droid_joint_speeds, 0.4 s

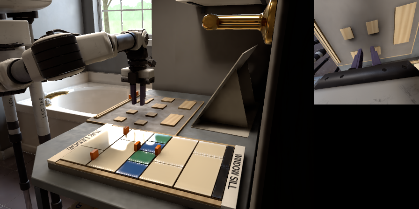R joints 11 104 -80 117 -73 92 5, 508 321 77, 0 -1 -100, 97 22 -1, 23. Torso joints 535. Base. Camera 1070 -339 339, -56 77 -30, 81 58 0

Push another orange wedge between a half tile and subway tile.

[-0.61, 0.09, -0.09, -0.12, 0.02, -0.09, 0.49, 0.79, -0.001, 0.000, 0.000, 0.000]
